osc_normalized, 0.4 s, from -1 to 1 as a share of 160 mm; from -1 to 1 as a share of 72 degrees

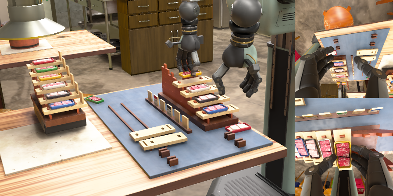R 362 -34 164, 0 0 -100, -1 -100 0, 36, tips 0 -28 145, 23 26 146, 0 26 146, -23 26 147. L 452 386 232, -6 -25 -97, 97 -23 0, 53, tips 0 36 144, 23 -34 146, 0 -34 146, -23 -34 146. Base. Camera 1080 1266 616, -36 -87 -35, -92 40 -5

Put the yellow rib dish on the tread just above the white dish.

[-0.005, 0.006, -0.018, -0.002, 0.000, 0.005, 0.66, 0.000, 0.000, 0.000, 0.000, 0.000, 0.000, 0.000, 0.000, 0.000, 0.000, 0.000, 0.000, 0.000, 0.000, 0.000, 0.000, 0.000, 0.000, 0.16, 0.000, 0.000, 0.000, 0.000, 0.000, 0.000, 0.000, 0.000, 0.000, 0.000, 0.000, 0.000, 0.000, 0.000, 0.000]
